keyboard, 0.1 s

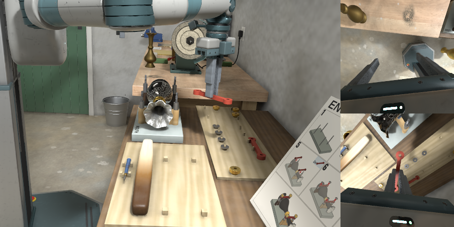R 141 253 945, 1 100 0, 72 0 69, 11. L -240 159 1627, 0 100 0, 27 0 -96, 128. Base. Camera 1237, 2 33 94, 100 -5 0

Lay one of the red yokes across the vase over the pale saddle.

R> a14 w10 q4 x3
